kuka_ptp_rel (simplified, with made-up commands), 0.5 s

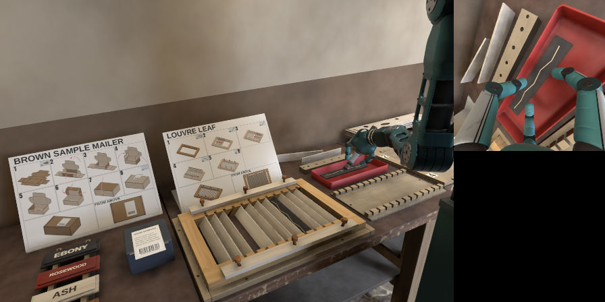R joints 27 -5 91 67 -41 105, 495 -86 858, 52 10 -85, -83 -17 -53, 62, tips 0 -14 153, 45 26 153, -45 26 152. Torso joints 776. Base. Camera -435 578 1369, 91 -15 -38, -19 -98 -8

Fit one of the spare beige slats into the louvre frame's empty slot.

PTP_REL {A1 0.95, A2 0.50, A3 8.59, A4 -5.91, A5 -9.68, A6 -22.19}
GRIP(61.9)
